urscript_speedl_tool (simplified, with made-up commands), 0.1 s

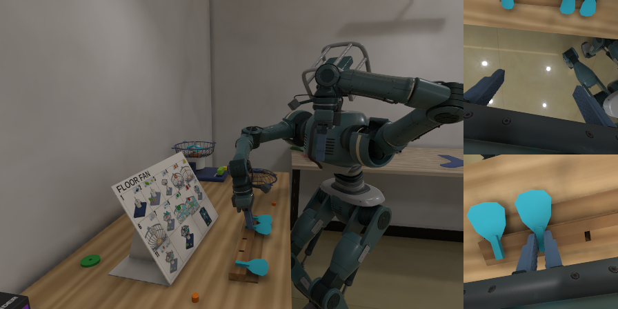R 65 466 896, 20 98 -2, -18 1 -98, 12. L 254 176 773, 0 100 0, 33 0 95, 110. Base. Camera 507, 0 23 97, 100 0 0

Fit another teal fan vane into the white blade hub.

right: speedl(in_tool([0.030, -0.012, -0.166, 0.00, 0.00, 0.00]), a=5)
right: rq_move(255)
left: speedl(in_tool([0.000, 0.000, 0.000, 0.00, 0.00, 0.00]), a=5)
left: rq_move(0)
set_base([0.000, 0.000, 0.00])
